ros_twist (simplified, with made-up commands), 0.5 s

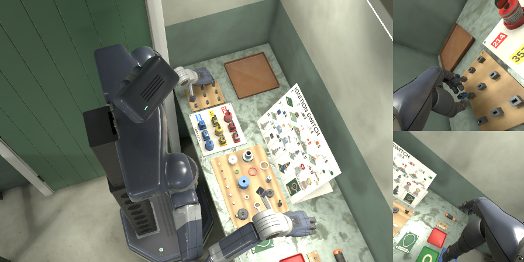R 380 -445 445, 0 0 -100, 100 0 0, 96, tips 15 -12 123, 21 106 124, 4 106 125, -13 107 122, -28 104 102. L 336 380 58, 0 35 -94, -100 -1 0, 21, tips 15 -29 124, 24 -65 125, 6 -65 125, -10 -40 66, -21 -39 60. Base. Camera 23 -690 1838, 11 42 -90, 96 -29 -2

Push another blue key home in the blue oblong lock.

right_twist: {linear: {x: 0.000, y: 0.000, z: 0.000}, angular: {x: 0.00, y: 0.00, z: 0.00}}
right_gripper: {position: 0.096}
right_thumb: {thumb_x: 0.000, thumb_y: 0.000, thumb_z: 0.000}
right_index: {index_x: 0.000, index_y: 0.000, index_z: 0.000}
right_middle: {middle_x: 0.000, middle_y: 0.000, middle_z: 0.000}
right_ring: {ring_x: 0.000, ring_y: 0.000, ring_z: 0.000}
right_little: {little_x: 0.000, little_y: 0.000, little_z: 0.000}
left_twist: {linear: {x: -0.002, y: -0.001, z: -0.004}, angular: {x: -0.01, y: -0.01, z: 0.00}}
left_gripper: {position: 0.016}
left_thumb: {thumb_x: 0.001, thumb_y: -0.008, thumb_z: 0.000}
left_index: {index_x: 0.000, index_y: 0.005, index_z: 0.000}
left_middle: {middle_x: 0.000, middle_y: 0.008, middle_z: 0.000}
left_ring: {ring_x: 0.000, ring_y: 0.000, ring_z: 0.000}
left_little: {little_x: 0.000, little_y: 0.000, little_z: 0.000}
cmd_vel: {linear: {x: 0.000, y: 0.000}, angular: {z: 0.000}}
